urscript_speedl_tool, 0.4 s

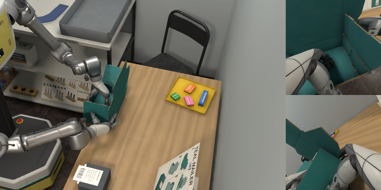R -133 1291 1102, -4 22 97, 98 20 0, 104, tips 9 -10 133, 25 110 136, 7 111 136, -12 112 132. L -188 1339 1203, -40 87 -28, -91 -35 22, 79, tips 11 -2 134, 25 -99 136, 6 -97 135, -9 -94 130. Base. Camera 2137, 4 72 70, 100 -5 0

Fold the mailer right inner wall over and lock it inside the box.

speedl(in_tool([0.028, 0.017, 0.040, -0.20, 0.08, 0.33]), a=5) # right
rq_move(27) # right
set_thumb([0.000, 0.000, -0.003]) # right
set_index([0.002, 0.002, -0.002]) # right
set_middle([0.000, 0.000, 0.000]) # right
set_ring([0.000, 0.000, 0.000]) # right
speedl(in_tool([0.000, 0.000, 0.000, 0.00, 0.00, 0.00]), a=5) # left
rq_move(76) # left
set_thumb([-0.001, 0.009, 0.001]) # left
set_index([0.000, -0.004, -0.001]) # left
set_middle([0.000, 0.000, -0.001]) # left
set_ring([0.000, 0.000, 0.000]) # left
set_base([0.000, 0.000, 0.000])
